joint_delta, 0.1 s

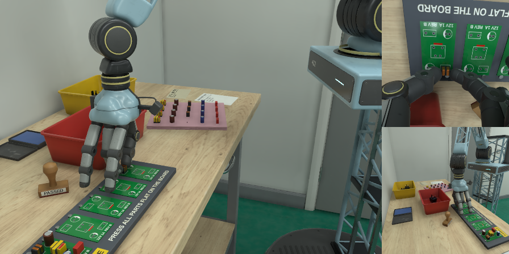R joints -12 45 12 102 -11 33 -43, 684 253 45, 0 5 -100, 31 95 4, 12, tips 0 -18 176, 30 100 174, 0 17 178, -30 100 174. Torso joints 562. Camera 507 962 431, 2 -92 -39, -100 -2 0

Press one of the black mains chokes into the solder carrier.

R499503499499499497500488t500518493i500502499m500473487r500502499
